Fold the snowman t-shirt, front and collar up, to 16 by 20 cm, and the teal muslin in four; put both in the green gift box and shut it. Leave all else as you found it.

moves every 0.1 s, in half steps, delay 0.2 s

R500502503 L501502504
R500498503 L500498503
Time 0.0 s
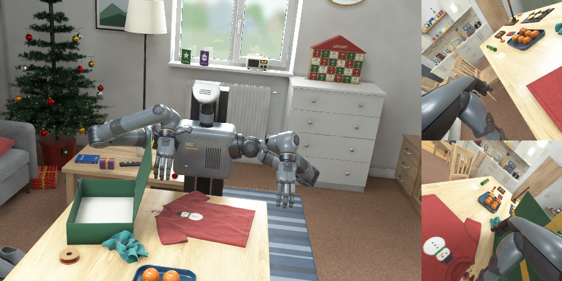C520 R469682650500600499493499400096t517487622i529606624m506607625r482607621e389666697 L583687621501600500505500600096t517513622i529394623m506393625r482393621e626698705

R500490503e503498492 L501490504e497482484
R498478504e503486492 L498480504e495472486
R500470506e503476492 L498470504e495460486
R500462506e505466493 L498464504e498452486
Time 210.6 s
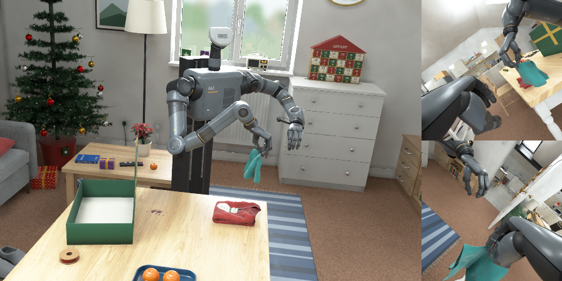C520 R569676716500600497600500502000t516545620i525558624m506557623r487554621e472683725 L612682754489586451506550587027t517475624i526431624m506431624r485431621e609640881

B500500492
L503502500 B502500479
R512498513 L511506509 B501500465
B500500454
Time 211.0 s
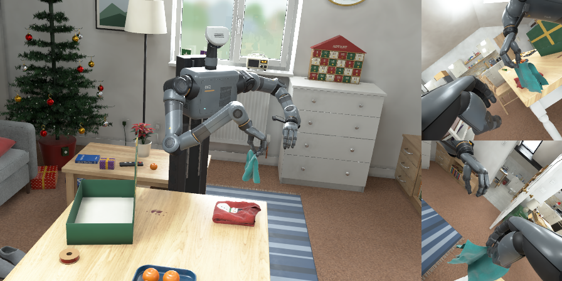C520 R563678712501600500600499501000t516545620i525558624m506557623r487554621e468683727 L607681750490588453508548587027t517475624i526431624m506431624r485431621e610639879

B500500444
R491504492 L491500492 B500500435
B500500429
L501502501 B500500426
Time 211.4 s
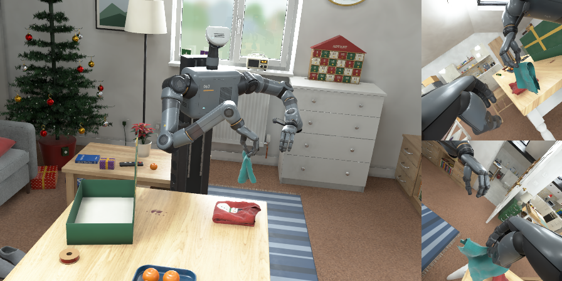C520 R550678705500600499599500487000t516545620i525558624m506557623r487554621e454683733 L598682736483587454520548585027t517475624i526431624m506431624r485431621e619639861

L504502502 B500500425
R500502500 B500500425
B500500428
B500500434
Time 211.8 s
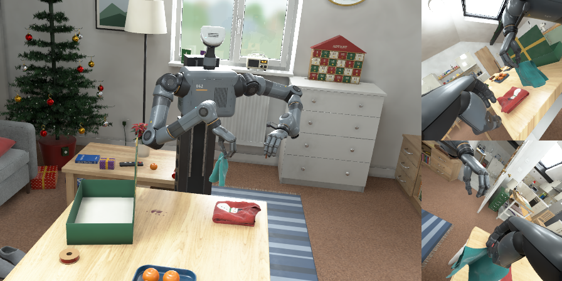C520 R524678697500600499594500465000t516545620i525558624m506557623r487554621e437683746 L578682716473587459538548579027t517475624i526431624m506431624r485431621e626639833

B500500442
B500500451
R504502502 B500500463
L503502500 B500500475
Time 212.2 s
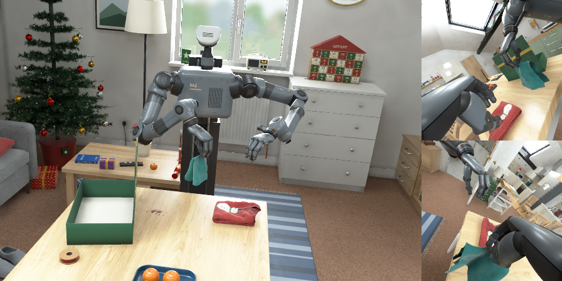C520 R499678695500600499585500448000t516545620i525558624m506557623r487554621e425683759 L556682703466587465553548570027t517475624i526431624m506431624r485431621e627639809

B500500489
R503500500
hold
hold
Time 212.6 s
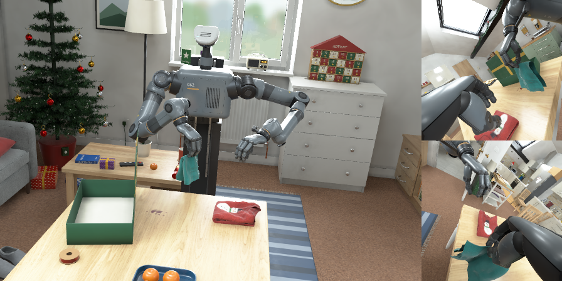C520 R492678696500600499582499442000t516545620i525558624m506557623r487554621e422683763 L549682700464587468557548566027t517475624i526431624m506431624r485431621e627639804

L500504500
hold
L500502500
hold
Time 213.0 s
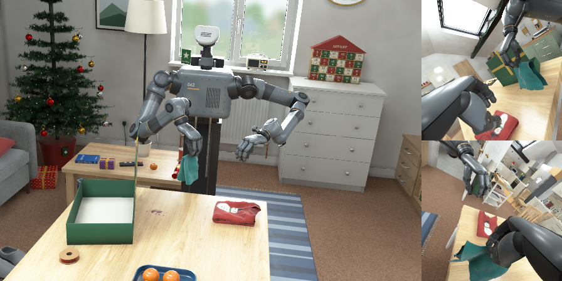C520 R492678696500600499582500442000t516545620i525558624m506557623r487554621e423683762 L550682700464587468557548566027t517475624i526431624m506431624r485431621e627639804

hold
hold
hold
hold
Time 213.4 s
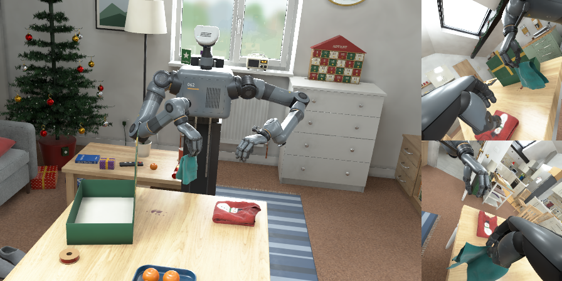C520 R492677696500600499582500442000t516545620i525558624m506557623r487554621e423683762 L550682700464587468557548566027t517475624i526431624m506431624r485431621e627639804

hold
hold
hold
hold
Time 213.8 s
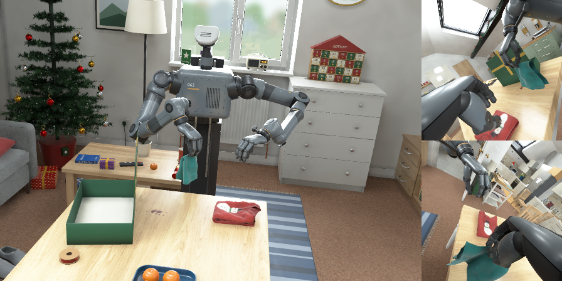C520 R492677696500600499582500442000t516545620i525558624m506557623r487554621e423683762 L550682700464587468557548566027t517475624i526431624m506431624r485431621e627639804

hold
hold
hold
hold
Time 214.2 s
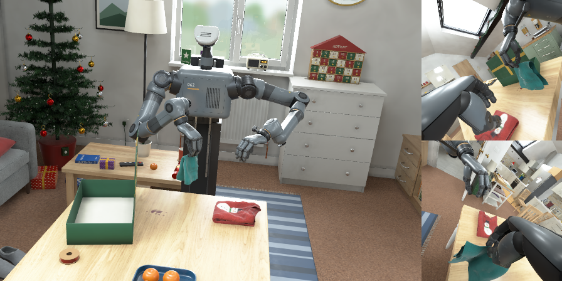C520 R492677696500600499582500442000t516545620i525558624m506557623r487554621e423683762 L550682700464587468557548566027t517475624i526431624m506431624r485431621e627639804

hold
hold
hold
hold
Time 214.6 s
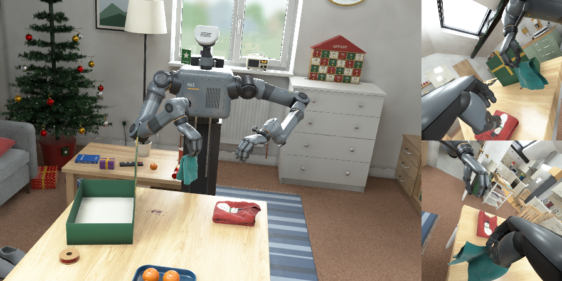C520 R492677696500600499582500442000t516545620i525558624m506557623r487554621e423683762 L550682700464587468557548566027t517475624i526431624m506431624r485431621e627639804

hold
hold
R488502508500498500500
R477504513500494500500
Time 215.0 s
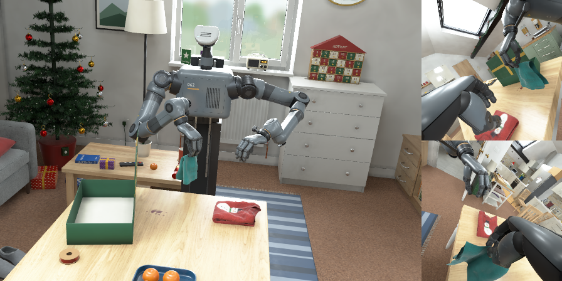C520 R492677696500600499582500442000t516545620i525558624m506557623r487554621e423683762 L550682700464587468557548566027t517475624i526431624m506431624r485431621e627639804

R469504517500494500500
R468504518500494500500
R465504518500494500500
R465506518500494500500
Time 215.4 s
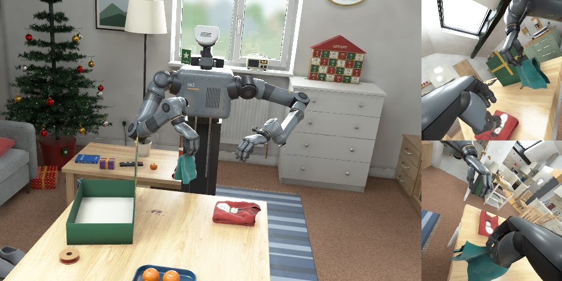C520 R486678699500600499584499446000t516545620i525558624m506557623r487554621e419683766 L550682700464587468557548566027t517475624i526431624m506431624r485431621e627639804

R462506518500494500500
R458504519501494501500
R456504520503496500500
R455504519501496499500
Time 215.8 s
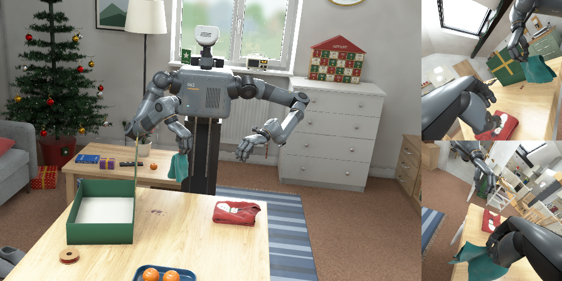C520 R479678702500600499586499449000t516545620i525558624m506557623r487554621e414684772 L550682700464587468557548566027t517475624i526431624m506431624r485431621e627639804

R454506517500496500500
R451506517
R447506515501498501500e487500525
R447504513
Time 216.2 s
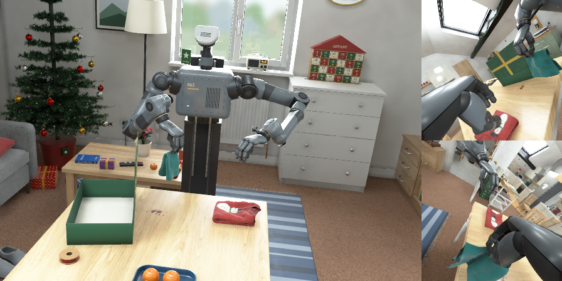C520 R469679707500600499588499452000t516545620i525558624m506557623r487554621e409684780 L550682700464587468557548566027t517475624i526431624m506431624r485431621e627639804

R446506511
R441506512501502501500
R438506512503504503500
R437504511503504503500e472486522
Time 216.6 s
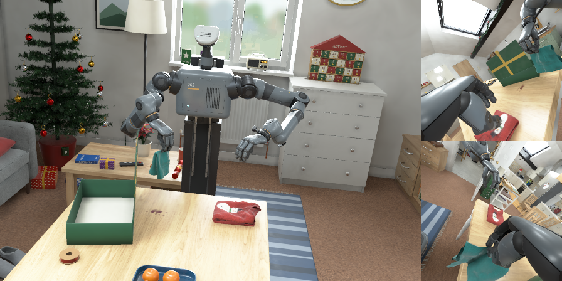C520 R457680710500600500588500452000t516545620i525558624m506557623r487554621e406684787 L550682700464587468557548566027t517475624i526431624m506431624r485431621e627639804

R439504509503506503500e460476525
R439506509503508503500e466480525
R437506508501508504500e480488520
R440504505501508504500
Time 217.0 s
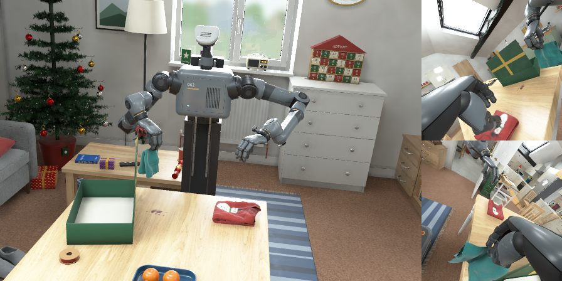C520 R443680712498600501586502449000t516545620i525558624m506557623r487554621e400681794 L550682700464587468557548566027t517475624i526431624m506431624r485431621e627639804

R442504504503510503500
R442506501503512503500e478480517
R445506495503516503500e468470518
R444506488503522503500e475478509
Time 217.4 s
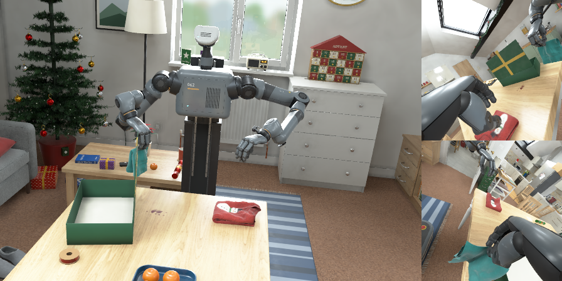C520 R430681713496600503582505443000t516545620i525558624m506557623r487554621e397679799 L550682700464587468557548566027t517475624i526431624m506431624r485431621e627639804

R444504483503524503500
R447504480503526503500
R452504479501526504500
R456504478501526504500
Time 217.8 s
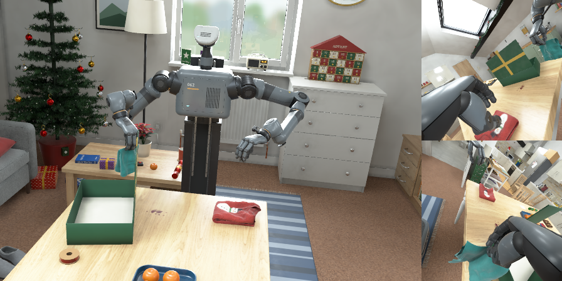C520 R417681710495600506571508430000t517545620i525558624m506557623r487554621e393676800 L550682700464587468557548566027t517475624i526431624m506431624r485431621e627639804

R462506478501526501500
R466506477501524501500
R472506477503522503500
R474506477503520503500
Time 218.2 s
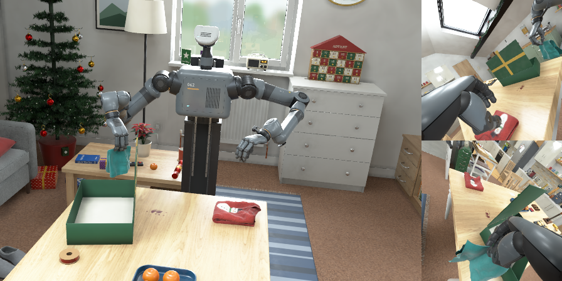C520 R408682706495600508556510418000t517545620i525558624m506557623r487554621e392675799 L550682700464587468557548566027t517475624i525431624m506431624r485431621e627639804

R477506477501518501500
R477508477501518501500
R480508478501518501500
R483506478501518501500
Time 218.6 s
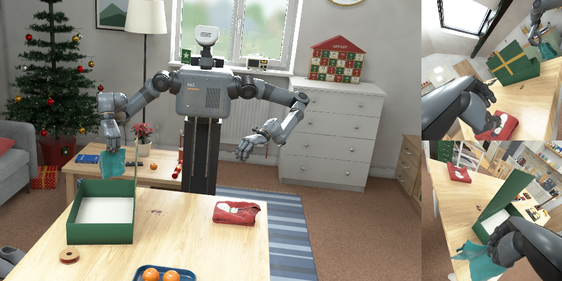C520 R402683701495599511543512410000t517545620i525558624m506557623r487554621e392674795 L550682700464587468557548566027t517475624i526431624m506431624r485431621e627639804

R484506476501516501500
R486506478501516501500
R488506478501514501500
R490508480501514501500
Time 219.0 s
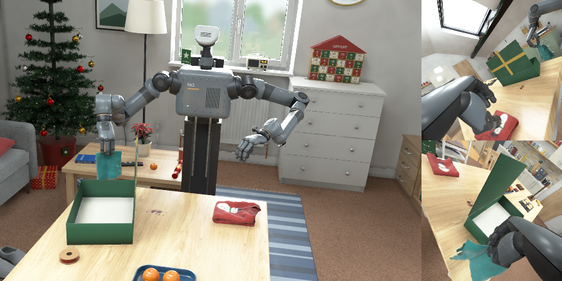C520 R398684695496599513529514405000t517545620i525558624m506557623r487554621e391673792 L550682700464587468557548566027t517475624i526431624m506431624r485431621e627639804

R491506481501512501500
R492506483501510501500
R498504489500506500500
hold
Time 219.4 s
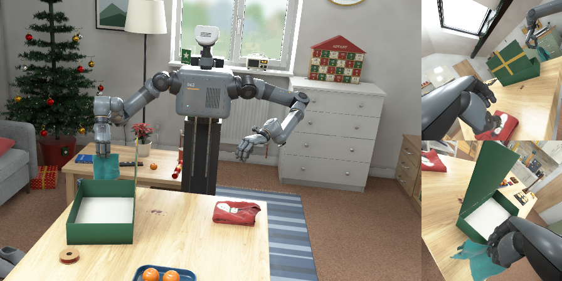C520 R396685691497599515521515403000t517545620i525558624m506557623r487554621e391672788 L550682700464587468557548566027t517475624i526431624m506431624r485431621e627639804

hold
hold
hold
hold
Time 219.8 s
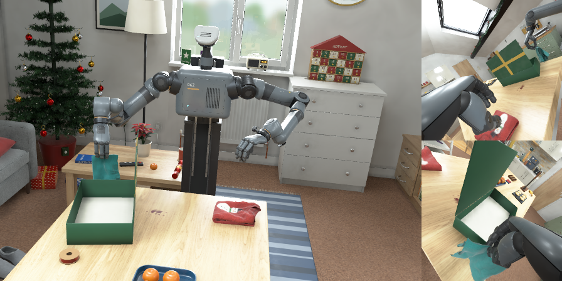C520 R396685690497599515519515403000t517545620i525558624m506557623r487554621e392672788 L550682700464587468557548566027t517475624i526431624m506431624r485431621e627639804

R500504497
hold
hold
hold
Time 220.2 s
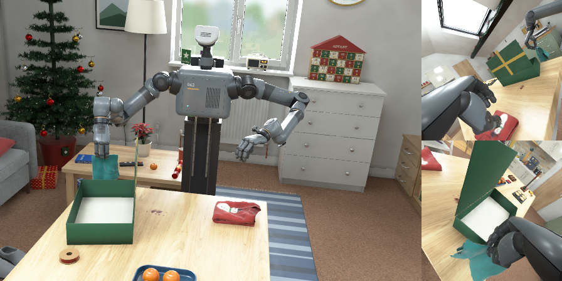C520 R396685690497599515519515403000t517545620i525558624m506557623r487554621e392672787 L550682700464587468557548566027t517475624i526431624m506431624r485431621e627639804

hold
hold
hold
hold
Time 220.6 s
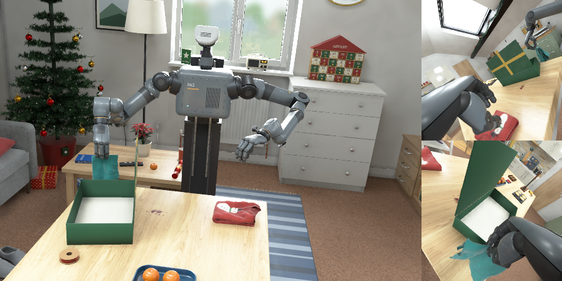C520 R396685690497599515519515403000t517545620i525558624m506557623r487554621e392672787 L550682700464587468557548566027t517475624i525431624m506431624r485431621e627639804

hold
hold
hold
hold
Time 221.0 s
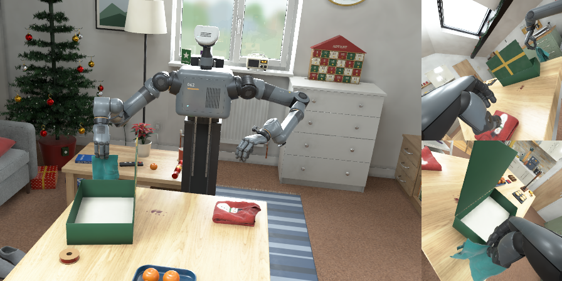C520 R396685690497599515519515403000t517545620i525558624m506557623r487554621e392672787 L550682700464587468557548566027t517475624i526431624m506431624r485431621e627639804

hold
hold
hold
R500500500 L500506500
Re499508493 L500514500e501504499
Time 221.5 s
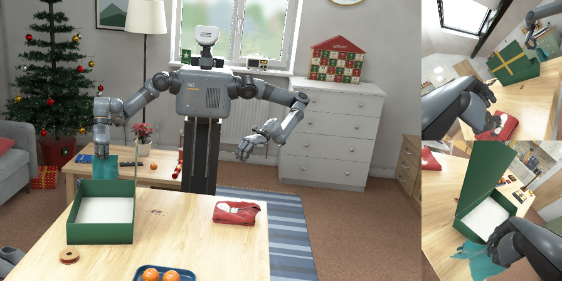C520 R396685690497599515519515403000t517545620i525558624m506557623r487554621e392672787 L550682700464587468557548566027t517475624i526431624m506431624r485431621e627639804

Re498514489 L500520500e501512499
Re494518487 L500526500e501518499
Re492518485 L500532500e501522499
Re492522483 L500538500e501528499
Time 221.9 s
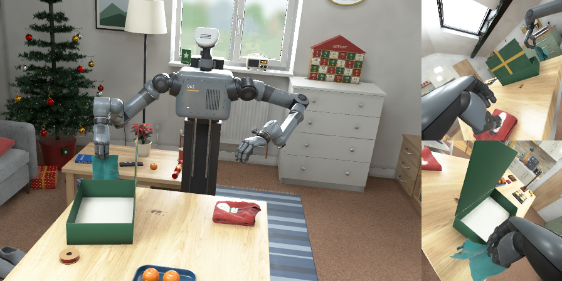C520 R396685690497599515519515403000t517545620i525558624m506557623r487554621e391675786 L550686700464587468557548566027t517475624i526431624m506431624r485431621e627643804

Re491522481 L501540499e501530499
Re491522481 L501540499e501530499
Re493520480 L500538500e501528499
Re494520481 L500536500e501526499
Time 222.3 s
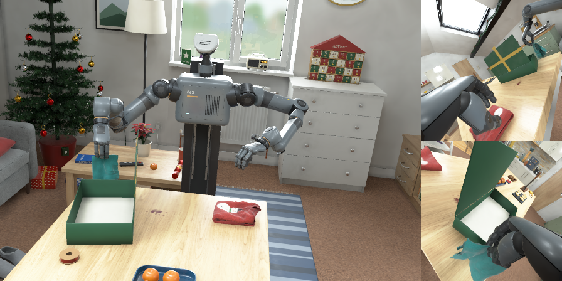C520 R396685690497599515519515403000t517545620i525558624m506557623r487554621e390681783 L550694700464587468557548566027t517475624i525431624m506431624r485431621e627651804

R500502500e494516484 L500532500e501524499
Re494512487 L500526500e501516499
R500504500 L500520500e501510499
L500512500
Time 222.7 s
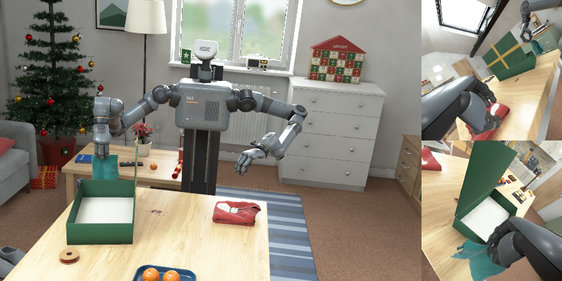C520 R396685690497599515519515403000t517545620i525558624m506557623r487554621e389685780 L550701700464587468557548566027t517475624i526431624m506431624r485431621e627658804

hold
R500502500
hold
hold
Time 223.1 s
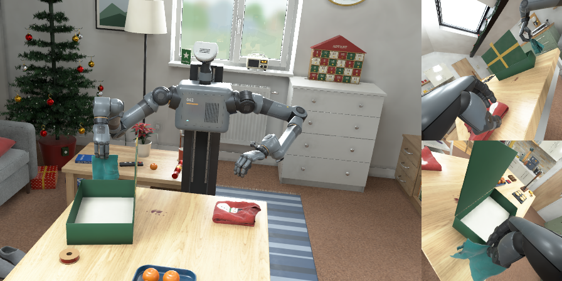C520 R396685690497599515519515403000t517545620i525558624m506557623r487554621e389686780 L550702700464587468557548566027t517475624i526431624m506431624r485431621e627659804

hold
R500502497
R502504493500502500500
R502504490
R501504489
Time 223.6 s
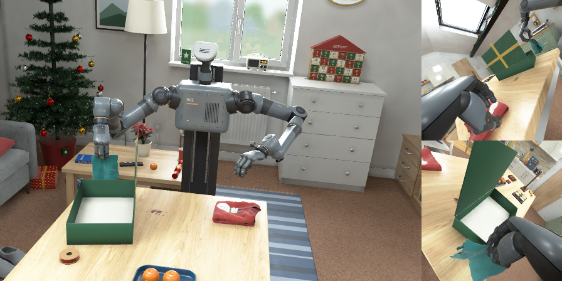C520 R396685689497599515518515403000t517545620i525558624m506557623r487554621e389686779 L550702700464587468557548566027t517475624i526431624m506431624r485431621e627659804

R501504489500502500500
R503504489
R503504489
R502506490501500501500
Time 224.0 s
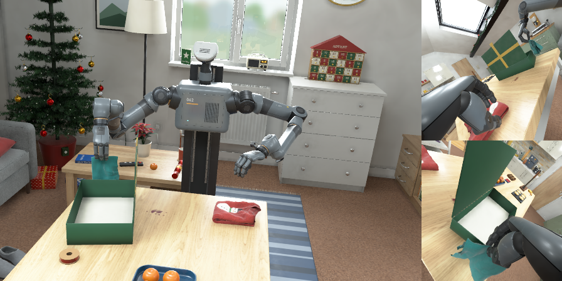C520 R396686687497599515517515403000t517545620i525558624m506557623r487554621e389685777 L550702700464587468557548566027t517475624i526431624m506431624r485431621e627659804

R501506489501502501500
R501504489
R503504489
R502506490501502499500
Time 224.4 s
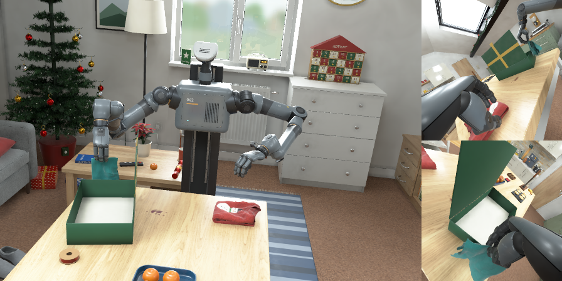C520 R397686684497599516516516403000t517545620i525558624m506557623r487554621e389684775 L550702700464587468557548566027t517475624i526431624m506431624r485431621e627659804

R502506490
R502506490
R502506490
R502506490501502501500
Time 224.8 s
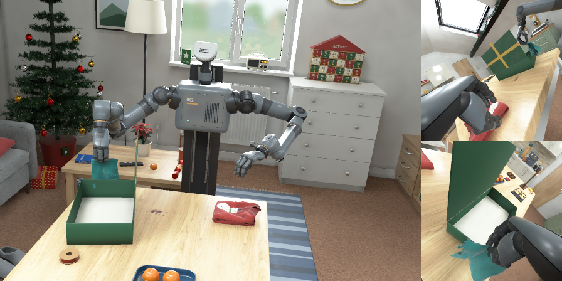C520 R397687682498599517516517403000t517545620i525558624m506557623r487554621e390684773 L550702700464587468557548566027t517475624i526431624m506431624r485431621e627659804

R503506489
R501506489
R501506489
R502506490
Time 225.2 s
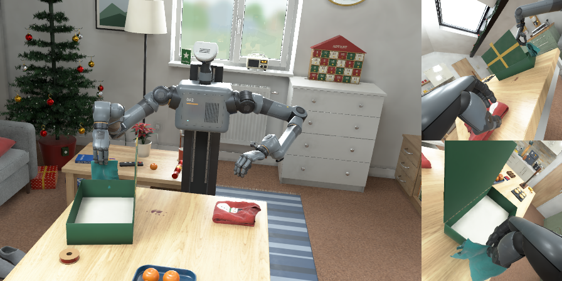C520 R398688680497598517515518403000t517545620i525558624m506557623r487554621e390683772 L550702700464587468557548566027t517475624i526431624m506431624r485431621e627659804

R502506490
R502506490500502500500
R502506490503502500500
R502506490
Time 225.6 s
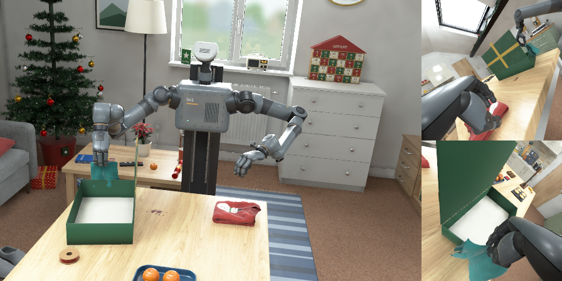C520 R398689677497598517514518403000t517545620i525558624m506557623r487554621e391683770 L550702700464587468557548566027t517475624i526431624m506431624r485431621e627659804

R502506490
R502508490
R502508490
R502506490
